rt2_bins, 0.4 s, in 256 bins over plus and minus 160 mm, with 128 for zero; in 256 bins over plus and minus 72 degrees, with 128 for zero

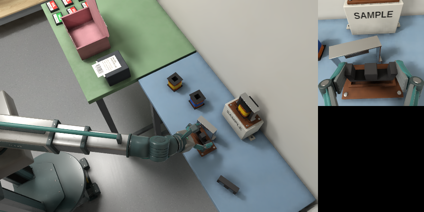R 788 -389 53, 86 -1 -52, -1 -100 0, 79. Camera 477 -678 1060, 20 43 -88, 87 -49 -4

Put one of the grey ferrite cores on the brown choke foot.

0 128 127 122 128 128 128 70
